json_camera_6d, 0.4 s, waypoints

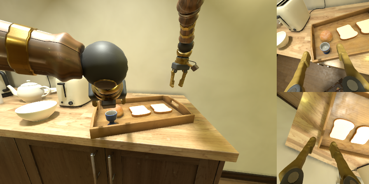R 222 -46 608, -6 90 43, -97 6 -25, 42. L -99 30 358, -22 34 91, 97 -6 25, 79. Camera 281, 1 -96 -28
{"right": {"position": [0.222, -0.046, 0.608], "rotation": [0.247, 0.436, -0.866, -0.967, 0.055, -0.248], "gripper": 0.042}, "left": {"position": [-0.099, 0.030, 0.358], "rotation": [-0.138, -0.938, 0.318, 0.966, -0.056, 0.254], "gripper": 0.079}}

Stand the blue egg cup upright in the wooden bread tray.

{"done": true}
